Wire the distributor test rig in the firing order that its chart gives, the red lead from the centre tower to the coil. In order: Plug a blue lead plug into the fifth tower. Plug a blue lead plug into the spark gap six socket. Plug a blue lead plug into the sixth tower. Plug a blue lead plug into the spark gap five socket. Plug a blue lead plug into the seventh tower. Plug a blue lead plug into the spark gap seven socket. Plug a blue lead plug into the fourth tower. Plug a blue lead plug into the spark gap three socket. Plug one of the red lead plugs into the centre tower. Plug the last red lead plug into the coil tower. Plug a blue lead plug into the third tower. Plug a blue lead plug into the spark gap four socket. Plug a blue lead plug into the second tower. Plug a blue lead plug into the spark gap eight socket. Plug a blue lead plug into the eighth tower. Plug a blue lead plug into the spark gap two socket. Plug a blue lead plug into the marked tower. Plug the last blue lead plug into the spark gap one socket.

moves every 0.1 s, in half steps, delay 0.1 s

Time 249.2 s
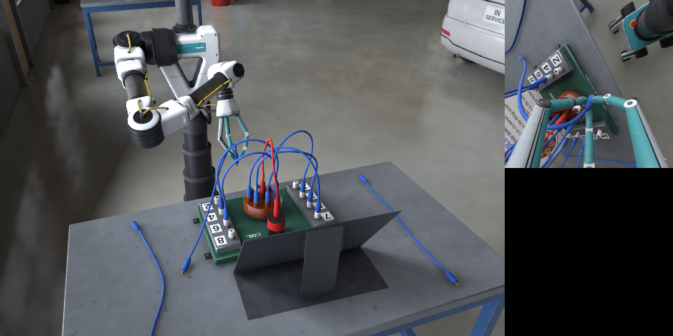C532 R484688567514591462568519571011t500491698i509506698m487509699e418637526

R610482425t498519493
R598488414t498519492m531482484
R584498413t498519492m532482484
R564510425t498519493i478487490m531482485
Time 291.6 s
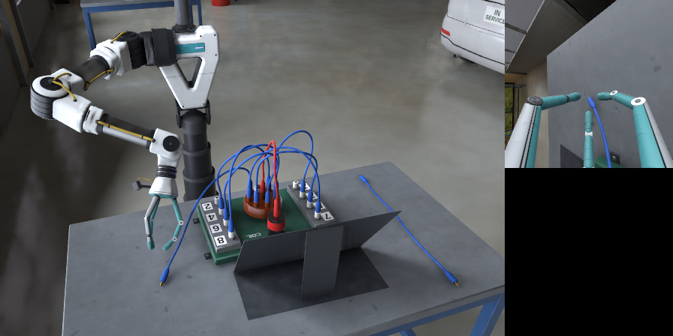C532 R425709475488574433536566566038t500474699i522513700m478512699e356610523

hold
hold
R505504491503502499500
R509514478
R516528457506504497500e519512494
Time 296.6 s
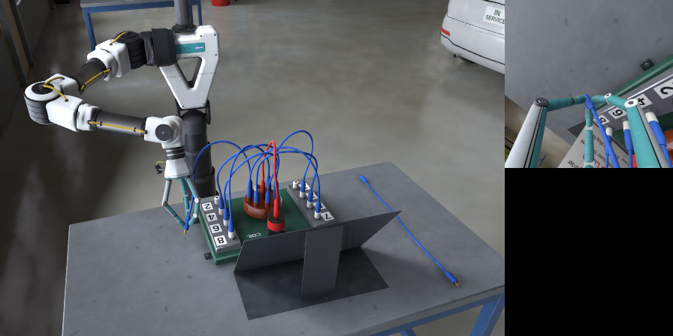C532 R446704498514592463587507549013t500486698i510506698m490507699e350615526

R530466575525530470500
R530468575524530472500
R530468575526530473500e477508513
R530468575527530474500e477508513
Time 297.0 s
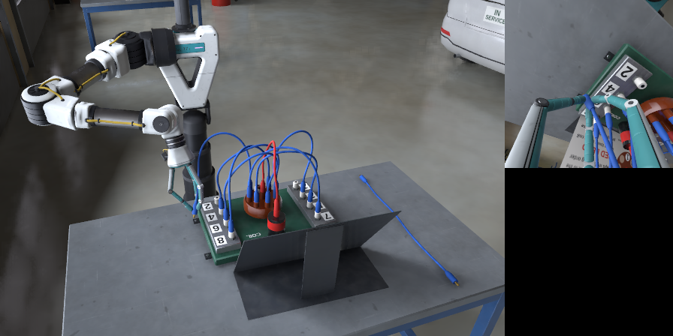C532 R452699512525593474594483531013t500486698i510506698m490507699e346618528

R530468575527528474500e478536520
R530472568526526477500e478592533
R525476561524522481500e484644551
R524478553521520482500e501676566
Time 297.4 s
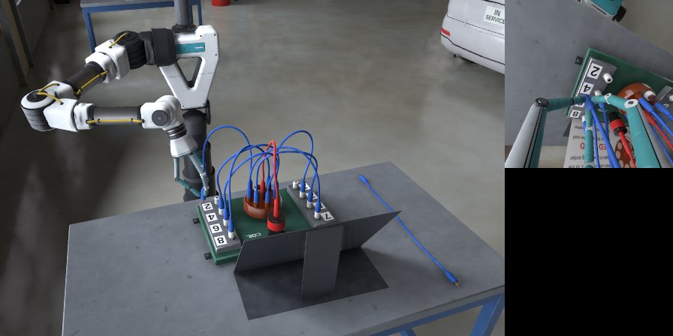C532 R456694523533593482594469515013t500486698i510506698m490507699e344623530

R522480552520520483500e522694582
R524484553520522483500e543696595
R526496545519520485500e548662589
R525512534515518490500e542616570
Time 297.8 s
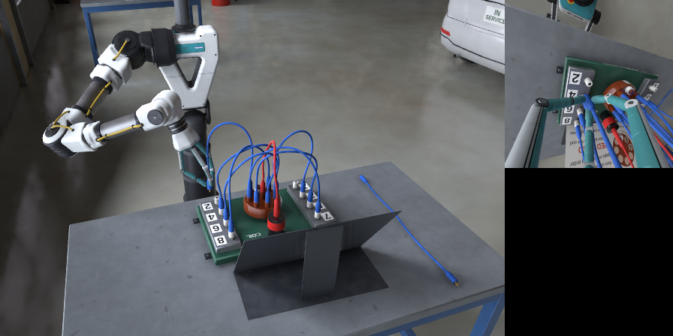C532 R461691532541591490591459500013t500486698i510506698m490507699e348653541

R522520518e527566544
R520520509
R514514503
hold
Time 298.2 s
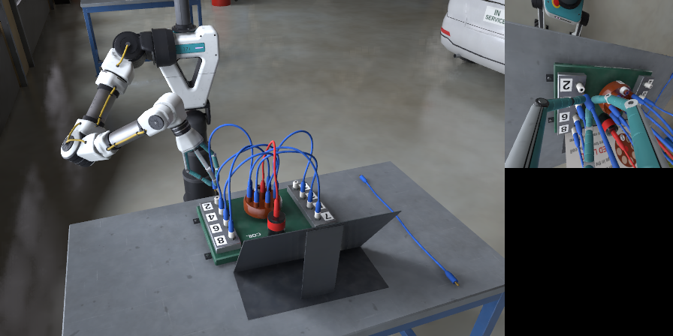C532 R464694535543590492590456492013t500486698i510506698m490507699e354669550

Ri483493494m517493494
R501498503
hold
hold
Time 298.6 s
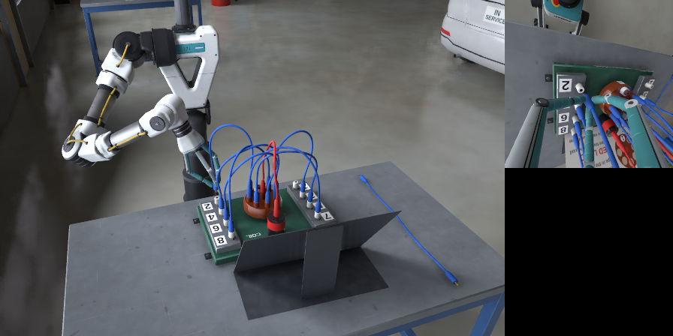C532 R465695535543590491590456492013t500487698i510507699m490507699e354669551

R501506503502500501500
R501512503503498504500
R501520503
R501520503503498504500
R504518502
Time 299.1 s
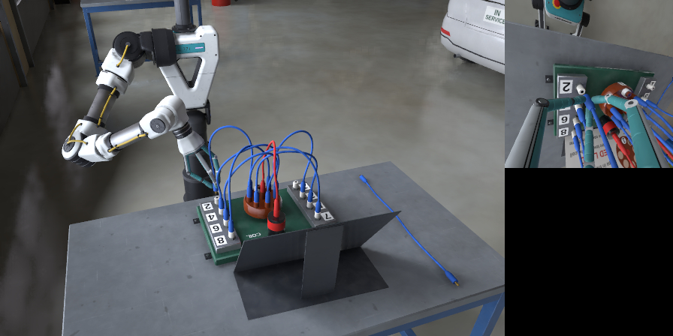C532 R464697535542590493590457493013t500487698i510507699m490507699e354670551

R505514498
R508512498
R509512496
R507512499
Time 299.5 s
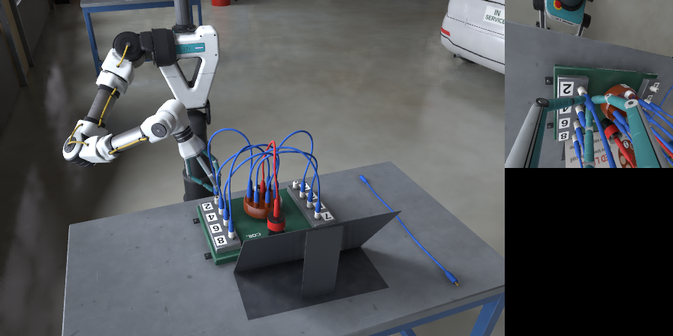C532 R465700535542591494590458493013t500487698i510507699m490507699e355670551

R504512502
hold
hold
hold
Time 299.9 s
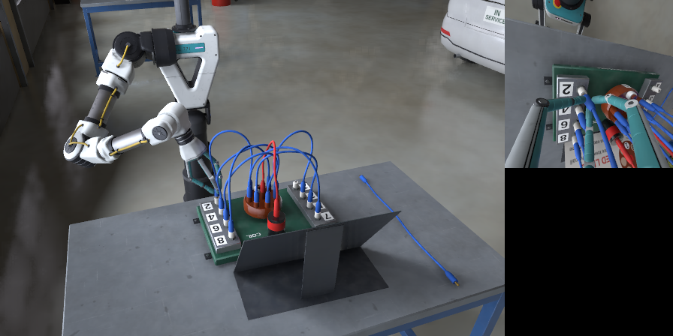C532 R465702535542591494590458493013t500487698i510507699m490508699e355671552

hold
hold
R499502502500500496500
R498502504500500491500t500518493i473487487m527487487
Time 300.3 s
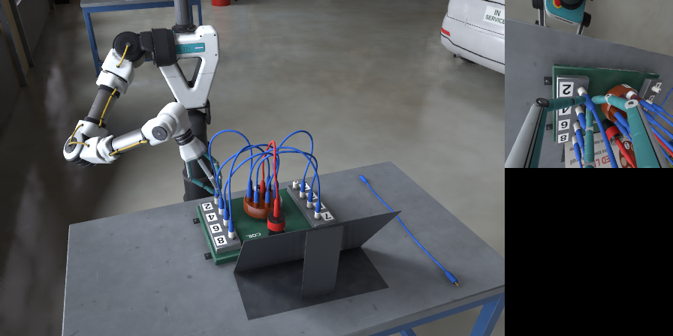C532 R465702535542590494590457493013t500487698i510507699m490508699e354671552

R495508504t500525489i464482481m536482481
R498516504t500525489i464481480m537481480
R499522502t500524490i463480480
R501526503500500500500t500522491
